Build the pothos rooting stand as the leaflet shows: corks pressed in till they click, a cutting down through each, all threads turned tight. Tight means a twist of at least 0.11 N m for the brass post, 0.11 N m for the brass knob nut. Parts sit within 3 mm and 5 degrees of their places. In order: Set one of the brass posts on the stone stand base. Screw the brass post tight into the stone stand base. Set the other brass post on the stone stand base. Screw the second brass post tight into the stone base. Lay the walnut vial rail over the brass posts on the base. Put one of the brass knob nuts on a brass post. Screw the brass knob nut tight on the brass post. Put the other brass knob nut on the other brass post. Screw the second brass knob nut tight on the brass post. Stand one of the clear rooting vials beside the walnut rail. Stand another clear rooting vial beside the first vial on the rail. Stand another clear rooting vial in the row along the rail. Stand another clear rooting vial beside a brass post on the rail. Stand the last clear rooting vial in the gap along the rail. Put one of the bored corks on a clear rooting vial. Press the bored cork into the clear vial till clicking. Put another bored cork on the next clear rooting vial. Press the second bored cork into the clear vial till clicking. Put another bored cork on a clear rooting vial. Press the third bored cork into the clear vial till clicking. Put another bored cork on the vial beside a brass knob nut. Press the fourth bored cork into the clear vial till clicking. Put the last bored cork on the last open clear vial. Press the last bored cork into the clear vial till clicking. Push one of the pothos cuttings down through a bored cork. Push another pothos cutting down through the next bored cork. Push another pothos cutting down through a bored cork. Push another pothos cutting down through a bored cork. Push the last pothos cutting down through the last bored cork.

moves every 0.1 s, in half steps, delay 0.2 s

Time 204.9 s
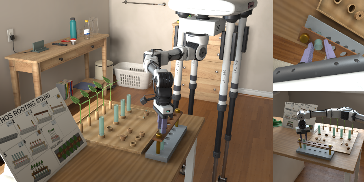C521 R537666567500600500468500595032e526611657

R448472563500514500500e449482565
R429478585500524500500e436484588
R417484598500530500500e434492601
R417488603501534498500e441496605
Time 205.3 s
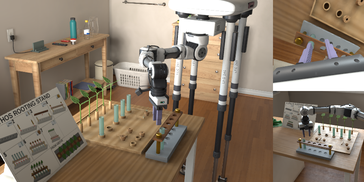C521 R526660581499600500480500598038e517608668

R417494603501536498500e449498607
R417494603500534500500e457498604
R414494604502534501500e466496600
R414496604503534499500e474498599
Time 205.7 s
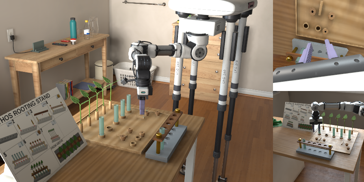C521 R511658599500600499501501600038e507607690

R414500604501536498500e479504598
R417502603500534500500e485500599
R419506599502530501500
R427508588502524501500
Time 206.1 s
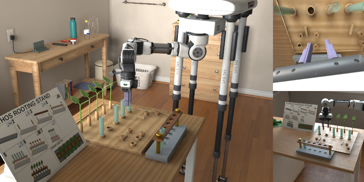C521 R494658620500600499525501597038e502607711

R448514563501514498500
R467518539500506500500
R486512517
R497506505
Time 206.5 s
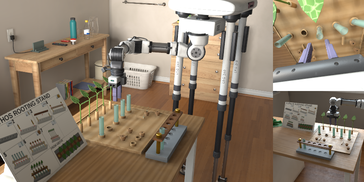C521 R482660634500600500536500593038e502609723

hold
hold
R500510500
R500520500e499504497
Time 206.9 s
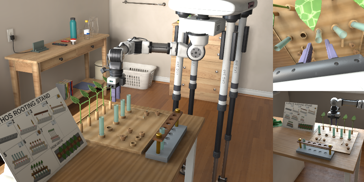C521 R482661634500600500536500593038e502610723

R500538500e498510495
R498546499
R500544500
R500530500500500500500
